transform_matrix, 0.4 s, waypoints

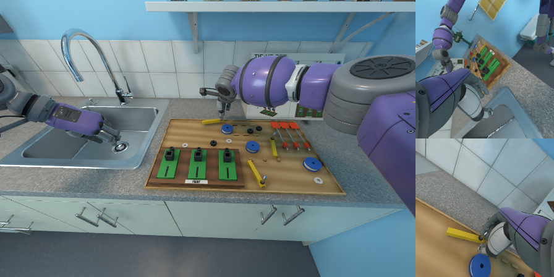R 688 -40 64, 1 -1 -100, 100 -6 1, 22, tips 15 29 124, 24 65 125, 6 67 125, -10 40 66. L 460 333 117, 34 0 -94, -1 100 -1, 33, tips 15 -23 124, 24 -71 126, 7 -71 125, -10 -40 66. Base. Head 2 44. Camera 163 3 423, 72 3 -69, 4 -100 0
right matrix: 0.064 0.998 0.005 0.688 0.998 -0.064 -0.006 -0.040 -0.006 0.006 -1.000 0.064; gripper: 0.022; thumb: 0.015 0.029 0.124; index: 0.024 0.065 0.125; middle: 0.006 0.067 0.125; ring: -0.010 0.040 0.066
left matrix: -0.939 -0.013 0.344 0.460 -0.016 1.000 -0.005 0.333 -0.344 -0.010 -0.939 0.117; gripper: 0.033; thumb: 0.015 -0.023 0.124; index: 0.024 -0.071 0.126; middle: 0.007 -0.071 0.125; ring: -0.010 -0.040 0.066
base: 0.000 0.000 0.000
head: 0.036 0.766

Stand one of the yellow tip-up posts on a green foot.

right matrix: 0.064 0.998 0.005 0.688 0.998 -0.064 -0.007 -0.040 -0.006 0.006 -1.000 0.076; gripper: 0.019; thumb: 0.015 0.030 0.124; index: 0.023 0.062 0.125; middle: 0.007 0.065 0.125
left index: 0.024 -0.070 0.126; ring: -0.010 -0.041 0.065
